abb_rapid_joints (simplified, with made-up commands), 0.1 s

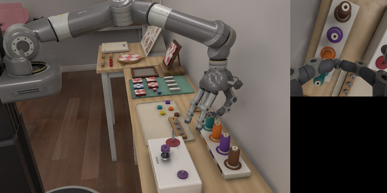R joints -9 77 -73 69 40 87 91, 684 -316 1000, -2 -14 -99, -99 -15 4, 11, tips 0 -21 157, 30 95 176, 0 14 160, -30 100 175. Torso joints 871. Base. Camera 240 -997 1485, 23 86 -46, 96 -28 -4
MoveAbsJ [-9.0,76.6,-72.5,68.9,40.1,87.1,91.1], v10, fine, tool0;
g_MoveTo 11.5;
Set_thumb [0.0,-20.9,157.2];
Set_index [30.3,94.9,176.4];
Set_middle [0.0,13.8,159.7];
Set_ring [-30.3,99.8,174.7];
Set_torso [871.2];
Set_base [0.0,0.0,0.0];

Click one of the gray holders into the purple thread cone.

MoveAbsJ [-2.1,78.8,-71.8,60.2,40.0,88.0,92.0], v400, fine, tool0;
g_MoveTo 0.0;
Set_thumb [0.0,-10.4,151.9];
Set_index [30.3,94.4,176.7];
Set_middle [0.0,-4.0,149.9];
Set_ring [-30.3,99.4,174.9];
